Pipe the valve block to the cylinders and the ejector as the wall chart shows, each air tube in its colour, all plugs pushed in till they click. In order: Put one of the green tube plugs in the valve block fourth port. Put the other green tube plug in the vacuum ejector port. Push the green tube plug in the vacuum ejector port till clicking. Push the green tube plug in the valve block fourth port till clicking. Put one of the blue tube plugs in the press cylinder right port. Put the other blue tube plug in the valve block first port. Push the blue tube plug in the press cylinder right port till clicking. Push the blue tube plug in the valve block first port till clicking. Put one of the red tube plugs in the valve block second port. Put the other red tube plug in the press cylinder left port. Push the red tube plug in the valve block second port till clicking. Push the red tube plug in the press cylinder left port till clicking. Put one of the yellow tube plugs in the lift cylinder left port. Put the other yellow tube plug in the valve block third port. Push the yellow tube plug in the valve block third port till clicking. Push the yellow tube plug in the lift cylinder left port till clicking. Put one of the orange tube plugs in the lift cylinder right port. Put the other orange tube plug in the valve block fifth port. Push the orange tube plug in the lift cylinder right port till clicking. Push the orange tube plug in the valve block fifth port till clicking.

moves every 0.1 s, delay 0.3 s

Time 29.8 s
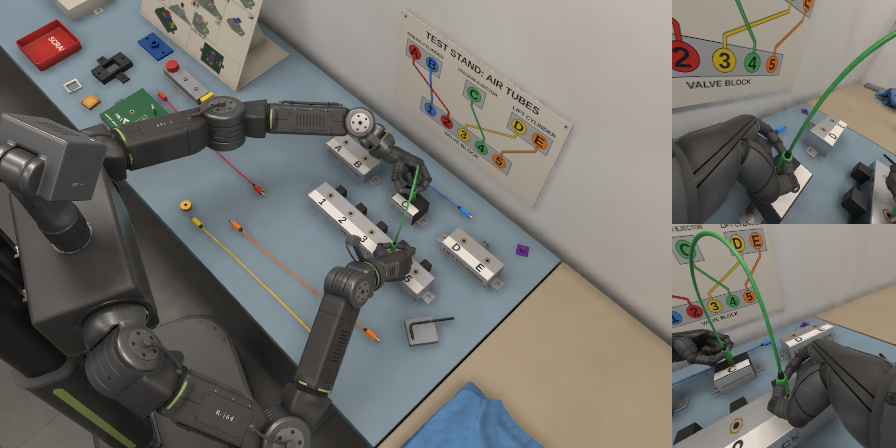C559 R529796411502563577600501497003t517528590i515549590m506538553r491536547l482535543e472792313 L541795443514561422403493477003t515472591i516450591m505463555r491464548l482466544e437763468

L499499499
hold
hold
L498499500
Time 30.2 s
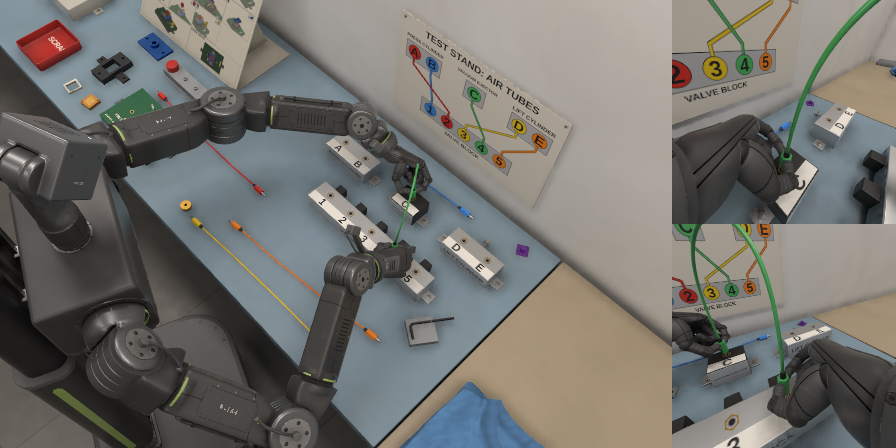C559 R529796411502572569600501496002t517528590i515549591m506538553r491536547l482535543e475789315 L541796444511573432403493477003t515471590i516450591m505463555r491464548l482466544e438757468

hold
R499499500
R499497500
R499495500t497507497
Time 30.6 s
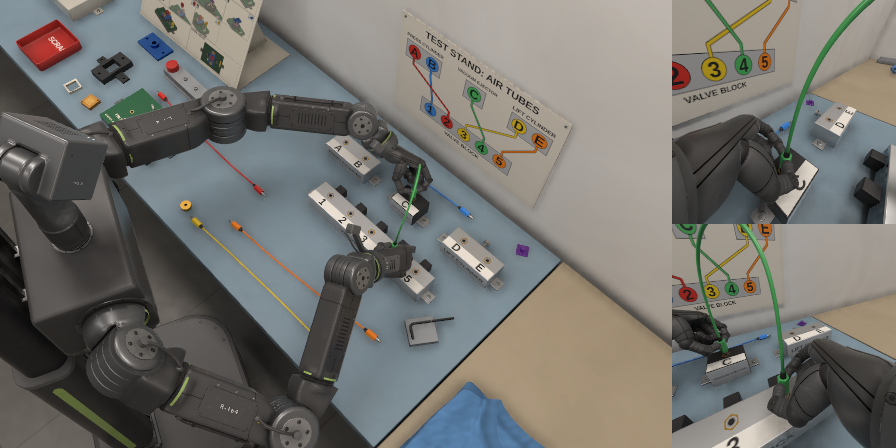C559 R529796411502573568600501496002t517528590i515549591m506538553r491536547l482535543e476789315 L541796444510573433403493477003t515471590i516450591m505463555r491464548l482466544e439757468

R499493500t497505497i501495497
R499493500t498503499i501497499
Rt499502499m500500501
Rr500500501l500500501
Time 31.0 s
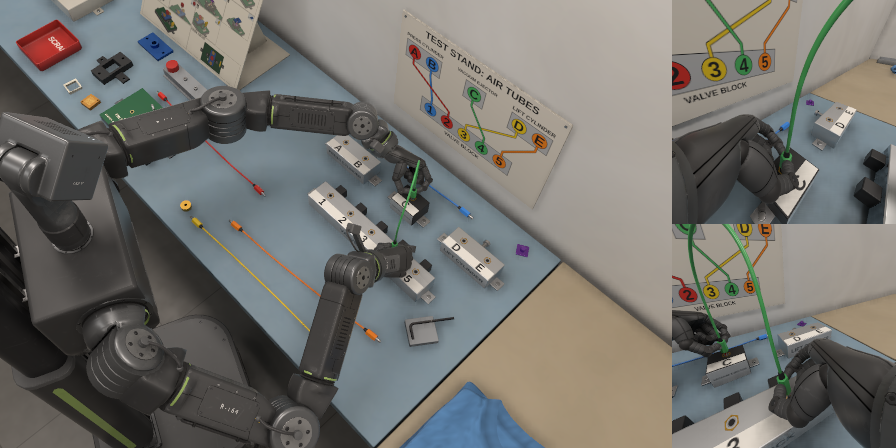C559 R529796411501573568600501496002t515528590i515549591m506538553r491536547l482535543e476788316 L541796444510573433403493477003t515471590i516450591m505463555r491464548l482466544e438757468

hold
Rt501504499i500496498m500499501
hold
R499499500501500500500
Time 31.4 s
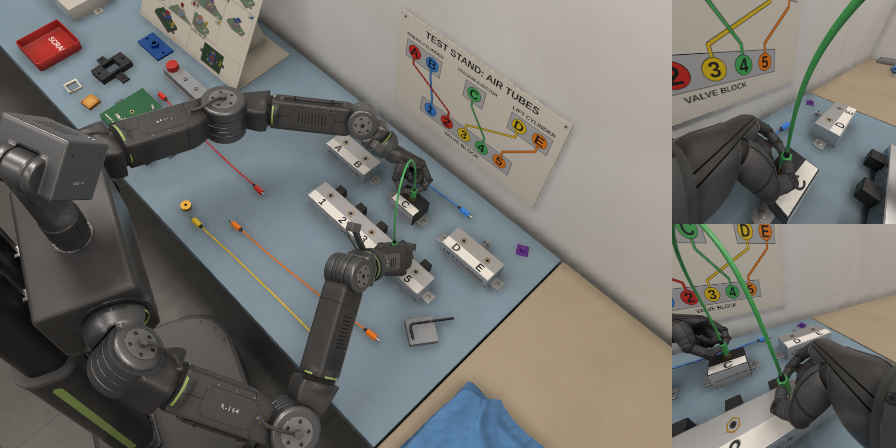C559 R529794411502573568600501496003t514528590i516549591m506538554r491536548l482535543e476788316 L541796444510573433403493477003t515471590i516450591m505463555r491464548l482466544e438757468

R499500500504500502500
R499500500508500503500
R499500500510500504500
R499501500510500504500
